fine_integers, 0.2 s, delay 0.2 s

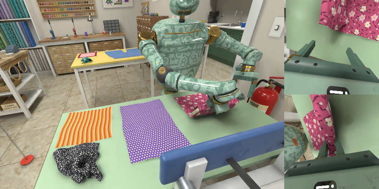R 502 -10 884, -53 26 -81, 84 -1 -55, 22. L 457 211 906, 26 -26 -93, -96 0 -27, 102. Base. Camera 995 -493 1338, -84 19 -51, 25 97 -5
50190,-1013,88443,-18753,-17153,2977,2222,45706,21057,90570,-21370,22205,-5819,10223,0,0,0

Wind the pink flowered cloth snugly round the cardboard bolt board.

50043,-1122,88954,-19600,-18466,1064,1966,45678,21008,90575,-21358,22191,-5806,10223,-3,-1,0
